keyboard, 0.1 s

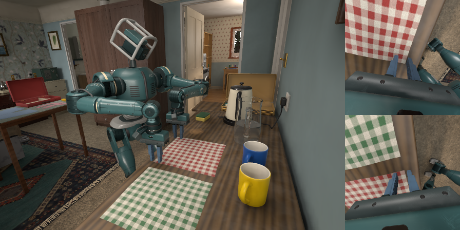R -82 400 634, 1 100 -1, -91 2 42, 25. L 16 400 839, 1 100 0, -91 1 42, 24. Base. Camera 413, -1 32 95, 100 4 0

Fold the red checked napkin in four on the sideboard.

R> d1 r1 s1 x12 L> d1 s1 x10
